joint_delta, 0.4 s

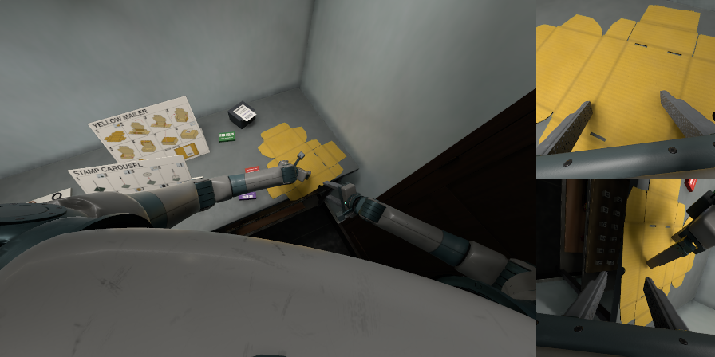R joints 19 50 -69 106 8 -32 -46, 501 -203 68, 55 39 -74, 61 42 67, 64. L joints 29 8 -70 73 -1 -51 56, 625 -55 20, 60 -21 -77, -32 -95 0, 118. Torso joints 930. Base. Camera 115 10 874, 44 8 -89, 18 -98 0

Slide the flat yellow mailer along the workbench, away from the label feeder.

R501500500500501500500500 L499512483519520492485500 B500500500
